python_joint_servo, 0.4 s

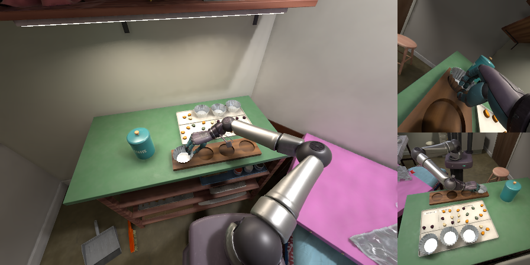R joints 49 85 77 95 -17 58 -90, 468 164 45, -12 45 -88, -24 85 47, 15, tips 15 32 124, 23 62 125, 6 62 125, -10 40 66, -22 40 59. Torso joints 645. Base. Camera 22 149 690, 67 -3 -74, -5 -100 0
arm.servo_j([0.850, 1.476, 1.352, 1.650, -0.302, 1.016, -1.573])
arm.gripper.move(0.015)
arm.move_thumb(0.015, 0.032, 0.124)
arm.move_index(0.023, 0.062, 0.125)
arm.move_middle(0.006, 0.062, 0.125)
arm.move_ring(-0.010, 0.040, 0.066)
arm.move_little(-0.022, 0.040, 0.059)
torso.move(0.645)
base.move(0.000, 0.000, 0.000)

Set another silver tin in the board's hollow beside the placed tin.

arm.servo_j([0.891, 1.400, 1.415, 1.616, -0.249, 1.071, -1.521])
arm.gripper.move(0.020)
arm.move_thumb(0.015, 0.029, 0.124)
arm.move_index(0.023, 0.065, 0.125)
arm.move_middle(0.006, 0.064, 0.125)
arm.move_little(-0.022, 0.039, 0.060)
